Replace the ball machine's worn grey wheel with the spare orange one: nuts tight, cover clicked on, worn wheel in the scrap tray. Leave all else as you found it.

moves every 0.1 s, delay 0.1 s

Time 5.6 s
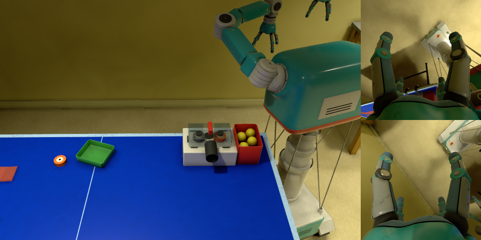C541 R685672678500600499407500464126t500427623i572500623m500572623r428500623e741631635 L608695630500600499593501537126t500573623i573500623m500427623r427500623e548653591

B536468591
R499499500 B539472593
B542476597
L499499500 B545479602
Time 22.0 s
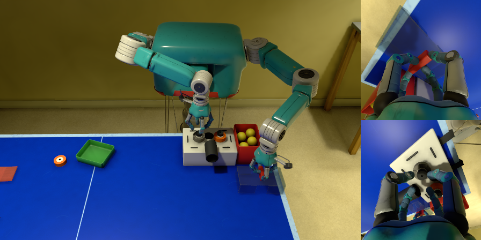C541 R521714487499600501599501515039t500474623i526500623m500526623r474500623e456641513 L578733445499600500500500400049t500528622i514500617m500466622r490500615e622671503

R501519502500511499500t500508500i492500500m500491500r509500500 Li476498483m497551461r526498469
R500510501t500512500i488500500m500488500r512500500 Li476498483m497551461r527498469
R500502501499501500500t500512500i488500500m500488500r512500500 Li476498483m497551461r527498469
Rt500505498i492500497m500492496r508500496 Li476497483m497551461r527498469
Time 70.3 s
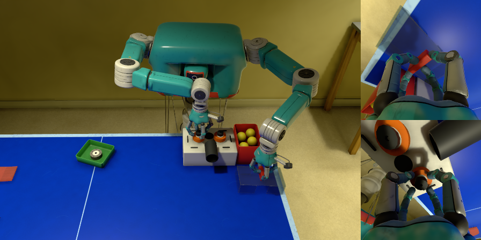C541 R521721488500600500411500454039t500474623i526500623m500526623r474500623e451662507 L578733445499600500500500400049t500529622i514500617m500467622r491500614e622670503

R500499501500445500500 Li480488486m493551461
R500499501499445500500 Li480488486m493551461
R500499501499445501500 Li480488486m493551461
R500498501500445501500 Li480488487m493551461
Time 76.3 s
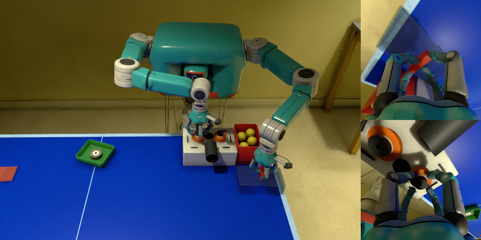C541 R521721488500600500401500483038t500474623i525500623m500526623r474500623e451661507 L578733445499600500500500400049t500529622i514500617m500467622r491500614e622670503

R499499501500445500500 Li480488486m493551461
R500498501500445500500 Li480488487m493551461
R501498501500445500500 Li480488486m493551461
R500499501500446500500 Li480488486m493551461
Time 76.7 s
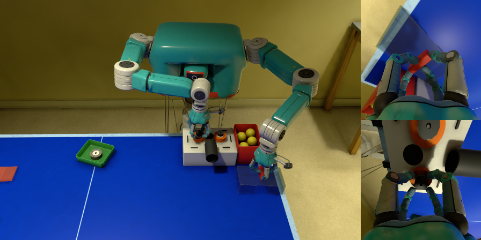C541 R521721488500600501446501416038t500474623i525500623m500526623r474500623e451664507 L578733445499600500500500400049t500529622i514500617m500467622r491500614e622670503

R500499501499446501500 Li480488486m493551461
R500499501499445501500 Li480488486m493551461
R500498501500444500500 Li480488487m493551461
R500498501500445500500t500505500i495500500m500494500r505500500 Li480488487m493551461
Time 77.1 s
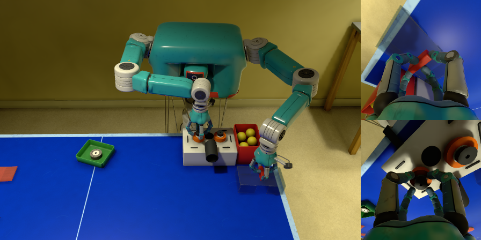C541 R521721488500600500524500403038t500474623i525500623m500526623r474500623e451665506 L578733445499600500500500400049t500529622i514500617m500467622r491500614e622670503

R500499501500445501500 Li480488486m493551461
R500499502500456501500t500505500i495500500m500494500r505500500 Li480488486m493551461
R500498501500477500500t500505500i495500500m500494500r505500500 Li480488486m493551461
Rt500505500i495500500r505500500 Li480488487m493551461
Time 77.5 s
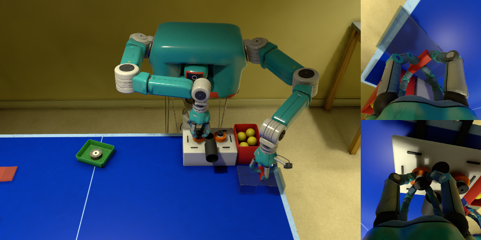C541 R521721488500600500586500450027t500480623i521500623m500520624r479500623e451667506 L578733445499600500500500400049t500529622i514500617m500467622r491500614e622670503

Rt500507496i489500495m500488494r511500495 Li480488487m493551461
R500499501500500500500t500515490i477500486m500475484r523500486 Li480488486m493551461
Rt500519488i473500482m500470480r527500482 Li480488486m493551461
Rt500520488i471500480m500469478r529500480 Li480488486m493551461
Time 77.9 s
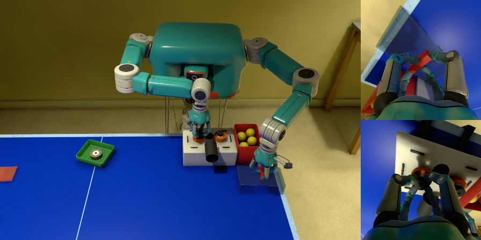C541 R521722488500600501588500452021t500483622i517500622m500518623r483500622e451667506 L578733445499600500500500400049t500529622i514500617m500467622r491500614e622670503

Rt500525483i465500472m500462469r535500472 Li480488487m493551461
Rt500526482i464500470m500461467r537500470 Li480488486m493551461
R500497500t500525482 Li480488486m493551461
Rt500524483i466500472r537500470 Li480488486m493551461
Rm500462469r536500471 Li480488486m493551461
Li480488486m493551461
Li480488486m493551461
R500496499500503500500 Li480488486m493551461
R500496499500521500500t500523484i467501473 Li480488486m493551461
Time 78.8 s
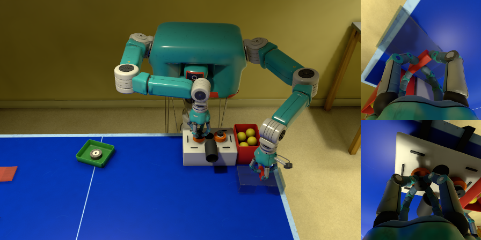C541 R521722488500600501587500452020t500485621i516500621m500518623r482500622e451667506 L578733445499600500500500400049t500529622i514500617m500467622r491500614e622670503

R500496500499542500500e500492501 Li480488486m493551461
R500496500499553500500 Li480488486m493551461
R500497499500556500500 Li480488486m493551461
R499496499500555499500 Li480488486m493551461
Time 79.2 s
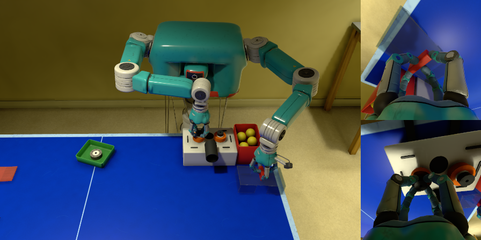C541 R521722488500600500544500410020t500485621i516500621m500518623r482500622e451665506 L578733445499600500500500400049t500529622i514500617m500467622r491500614e621670503

R499496499500556499500 Li480488486m493551461
R499497500500556500500 Li480488487m493551461
R499496500500556500500 Li480488487m493551461
R498496500500557500500 Li480488486m493551461
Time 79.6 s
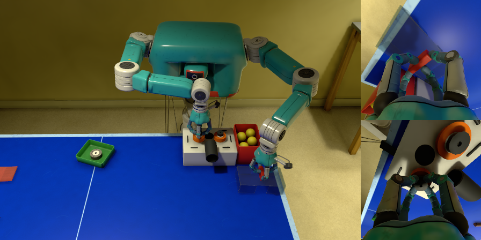C541 R521722488500600501475501403020t500485621i516500622m500518623r483500622e451664507 L578733445499600500500500400049t500529622i514500617m500467622r491500614e621670503

R498497500500556500500e499492501 Li480488486m493551461e500500499
R498497501500556500500 Li480488486m493551461
R498496501500556500500i467501473m499462468r536501471 Li480488487m493551461
R498496501500556500500i466501473m499462468r536501471 Li480488487m493551461
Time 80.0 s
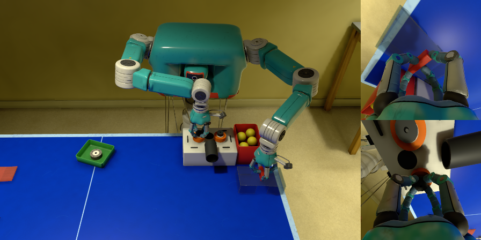C541 R521722488500600500407500463020t500485621i516500622m500518623r483500622e451661507 L578733445499600500500500400049t500529622i514500617m500467622r491500614e622670503

R498497502499556499500i467501473m499462468r536501470 Li480488487m493551461
R498497502499556499500i467501473m499462468r536501470 Li480488486m493551461
R499496502500556500500i467502473m499462468r536501470 Li480488486m493551461
R499496502501556500500i466502473m499462468r536502470 Li480488487m493551461
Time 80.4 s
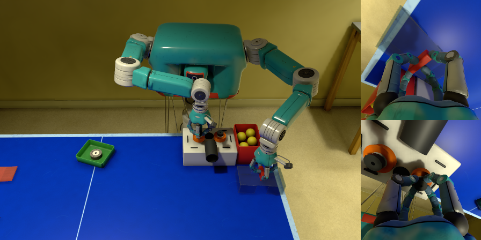C541 R521722488500600499409501542020t500485621i516500621m500518623r482500622e452659507 L578733445499600500500500400049t500529622i514500617m500467622r491500614e622670503

R499497503500556499500i466502473m499462468r536502470 Li480488487m493551461
R500497503500556499500i466502473m499462468r537502470 Li480488487m493551461
R500496503500556500500i466502473m499462468r537502470e504489502 Li480488486m493551461
R500496503500555500500i466502473m499462468r536502470e504489502 Li480488486m493551461
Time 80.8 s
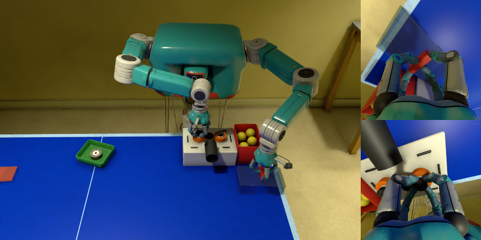C541 R521722488500600500461500592020t500485621i516500621m500518623r482500622e452657508 L578733445499600500500500400049t500529622i514500617m500467622r491500614e622670503

R501497503500555500500i467502473m499462468r537502470e503488503 Li480488487m493551461
R501497502500556499500i467502473m498462468r536502470 Li480488486m493551461
R501496502500556500500i467502473m498462468r536502470 Li480488486m493551461
R501496502500556500500i467502473m498462468r536502470 Li480488487m493551461
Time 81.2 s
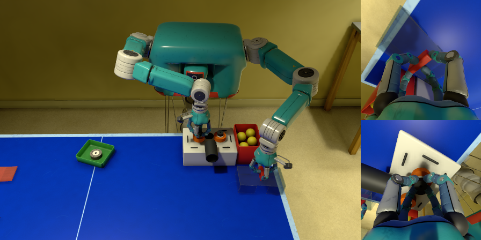C541 R521722488500600500549500587020t500485621i516500621m500518623r482500622e453652509 L578733445499600500500500400049t500529622i514500617m500467622r491500614e621669503

R501497502499556500500t500519488i472502480m498467476r531502477 Li480488487m493551461
R501497501499555500500t500508496i488501494m499485493r514501493 Li480488486m493551461
R501497501500550500500t500499500i501500500m500501500r499500500 Li480488486m493551461
R501497500500515500500t500498500i502500500m500502500r499500500 Li480488486m493551461
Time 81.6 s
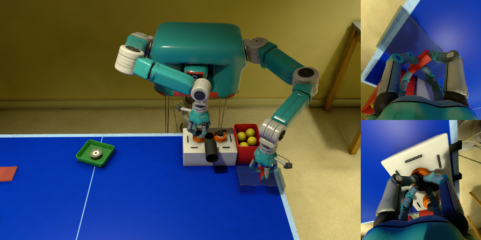C541 R521722488499600500597501523022t500484622i517500622m500518623r482500622e455648510 L578733445499600500500500400049t500529622i514500617m500467622r491500614e621669503

R501497501500474500500t500498500i502500500m500503500r497500500 Li480488486m493551461
R500498501500453500500t500497500i502500500m500503500r497500500 Li480488486m493551461
R500499501500448500500t500494500i506500500m500505500r495500500 Li480488487m493551461
R500499501500448500500 Li480488487m493551461
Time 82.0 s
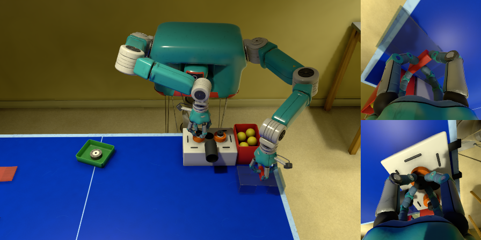C541 R521721488500600500582500557029t500480622i520500622m500522623r479500622e454651509 L578733445499600500500500400049t500529622i514500617m500467622r491500614e621669503

R500499501500447500500t500496501m500503500r496500501 Li480488486m493551461
R499499501499448501500t500498501i503500501m500502500 Li480488486m493551461
R500498501499448501500 Li480488486m493551461
R500498501500448501500 Li480488487m493551461
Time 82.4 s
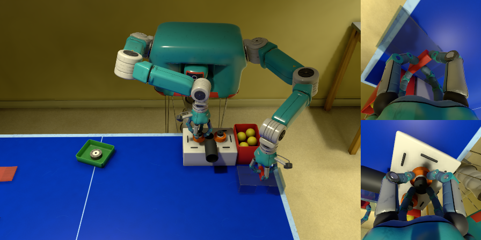C541 R521721488500600500518501598038t500474623i525500623m500526623r474500623e453654508 L578733445499600500500500400049t500529622i514500617m500467622r491500614e621669503

R500499501500448500500 Li480488487m493551461
R500499501500448500500 Li480488486m493551461
R500498501500448500500 Li480488486m493551461
R500499501500448500500 Li480488486m493551461
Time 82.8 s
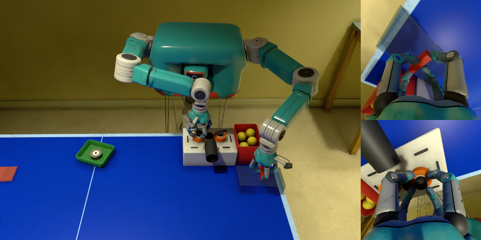C541 R521721488500600500452500588038t500474623i526500623m500526623r474500623e452657508 L578733445499600500500500400049t500529622i514500617m500467622r491500614e621669503

R500499501500448500500t500503500i496500500m500497500r504500500 Li480488487m493551461
R500499501499448501500t500512500i488500500m500488500r512500500 Li480488487m493551461
R500498501499450500500t500512500i488500500r513500500 Li480488486m493551461
R500498501500467500500t500505499i494500498m500495498r506500498 Li480488486m493551461
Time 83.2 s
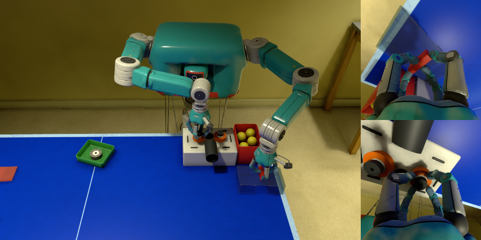C541 R521721488500600500402500520026t500481623i520500624m500520624r480500624e451660507 L578733445499600500500500400049t500529622i514500617m500467622r491500614e621669503

R499499501500487500500t500514491i477500486m500478487r522500486 Li480488486m493551461
Rt500527480i462500469m500463470r538500468 Li480488487m493551461
Rt500534471i456500455m500457457r544500455 Li480488487m493551461
R500497501500503500500t500534471i456500454m500457456r543500454 Li480488486m493551461
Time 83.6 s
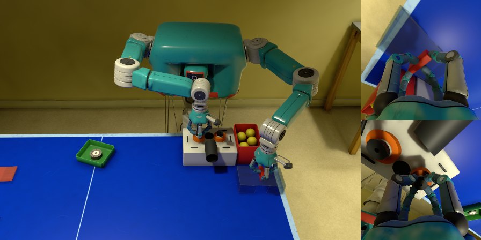C541 R521722488501600500400501499019t500484622i517500622m500517622r484500622e451661507 L578733445499600500500500400049t500529622i514500617m500467622r491500614e621669503

R500497501500520500500 Li480488486m493551461
R499497501500540500500t500533472 Li480488486m493551461
R499497501500550500500 Li480488487m493551461
R500497501500552500500 Li480488487m493551461
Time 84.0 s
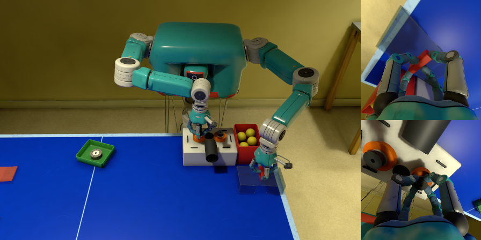C541 R521722488500600500407500538019t500484622i516500622m500516622r484500622e451660507 L578733445499600500500500400049t500529622i514500617m500467622r491500614e621669503

R500497501500553500500e503490502 Li480488486m493551461
R499497501500553499500 Li480488486m493551461
R499497501500552499500 Li480488486m493551461
R500497501500553500500 Li480488487m493551461
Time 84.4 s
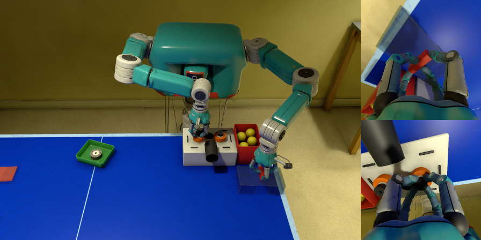C541 R521722488500600500461500592019t500484622i516500622m500516622r484500622e452656508 L578733445499600500500500400049t500529622i514500617m500467622r491500614e621669503

R500497501500553500500 Li480488487m493551461
R500497501500552500500 Li480488486m493551461
R500497501500552500500 Li480488486m493551461
R500497502500552500500 Li480488486m493551461
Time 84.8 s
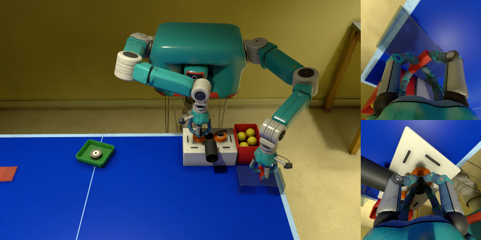C541 R521722488500600500528500596019t500484622i516500622m500516622r484500622e453654508 L578733445499600500500500400049t500529622i514500617m500467622r491500614e621669503

R500497501500553499500 Li480488487m493551461
R500497501500551499500 Li480488487m493551461
R501497503500534500500t500531473m500456455r542500456 Li480488486m493551461
R502497503499514500500t500530474i457500453m500455453 Li480488486m493551461
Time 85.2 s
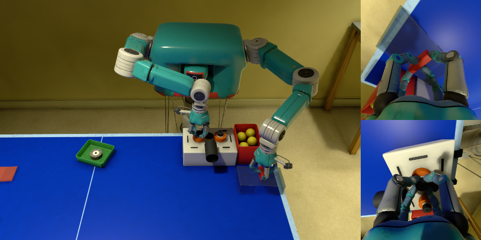C541 R521722488500600500589500545019t500486621i516500622m500518622r484500622e454650509 L578733445499600500500500400049t500529622i514500617m500467622r491500614e621669503

Li480488486m493551461
R501497502500503500500 Li480488487m493551461
Li480488487m493551461
Li480488486m493551461
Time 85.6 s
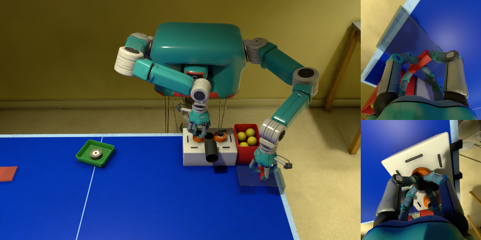C541 R521722488500600500591500541019t500486621i516500622m500518622r484500622e454650509 L578733445499600500500500400049t500529622i514500617m500467622r491500614e621669503

R501497502500502500500t500526480i461500465m500460465r538500467 L500497501i480488486m493551461
Rt500511494i481500490m500481490r518500490 L500488501500499500500i480488486m493551461
Rt500499500i500500501m500500501r500500501 L500476501i480488487m493551461
Rt500499500i501500500m500502500r499500500 L500462501i480488486m493551461
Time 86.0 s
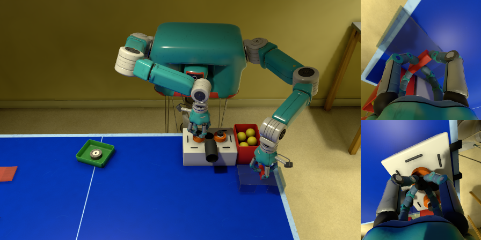C541 R521722488500600500591500541021t500484622i518500623m500518623r483500623e454650509 L578729444499600500500500400049t500529622i515500617m500467622r491500614e621667503

R500497502t500498499i502500499m500503499r498500499 L500454502i480488486m493551461
R500488502t500498499i503500499m500504499r497500499 L500448501i480488486m493551461
R499475502t500491500i510500499m500508500r490500499 L500448502i480488486m493551461
R492463502t500490501i509500500r490500500 L494451507500499500500i480488486m493551461
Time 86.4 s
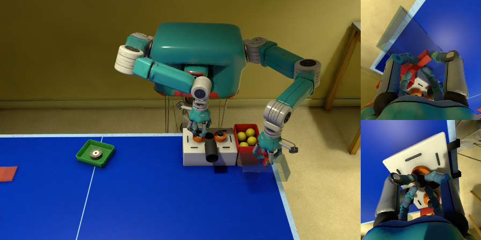C541 R521717488500600500592500539031t500479621i522500622m500523622r478500622e454647510 L578708445499600500500500400049t500529622i515500617m500467622r491500614e621658504

R481458502t500493502i507500501r493500501 L486456513i480488486m493551461
R466467503 L474470522i480488486m493551461
R454481504t500499501 L466486530i480488486m493551461
R447490504m500501500 L463495534i480488486m493551461
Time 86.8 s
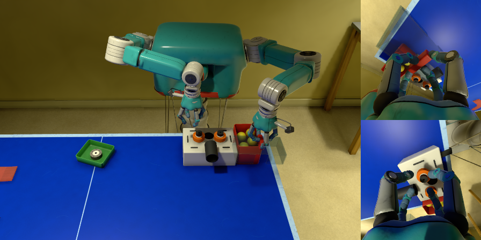C541 R507703489500600500592500539043t500472623i529500623m500528623r471500623e440640515 L568696454500600500501500400049t500529622i515500617m500467622r491500614e619651505

R445493505e451493517 L462497534500499500500i480488486m493551461
R445494505 L461498534i480488486m493551461
R447494505 L461498534i480488486m493551461
R447494505 L462498535i480488486m493551461
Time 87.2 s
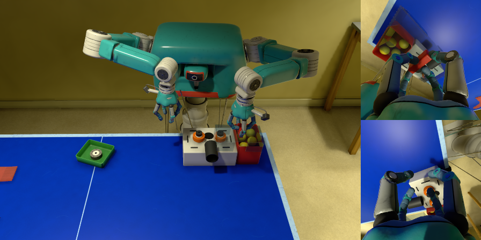C541 R486701491500600500592500539043t500472623i529500623m500528623r471500623e424638521 L554695466500600500502500400049t500529622i515500617m500467622r491500614e616649505

R450494505 L462498535i480488486m493551461
R459495504 L462497534i480488486m493551461
R470496503 L463499533500499501500i480488486m493551461
R484497502 L472513525i480488486m493551461
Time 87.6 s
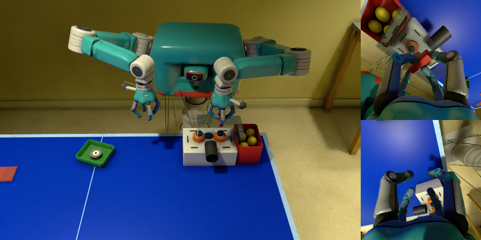C541 R465700492500600500592500539043t500472623i529500623m500528623r471500623e405640532 L536695483500600500503500400049t500529622i515500617m500467622r491500614e606647503

L483527516i480488486m493551461
L493530508i480488486m493551461
L498524503i480488486m493551461
L500512501i480488486m493551461
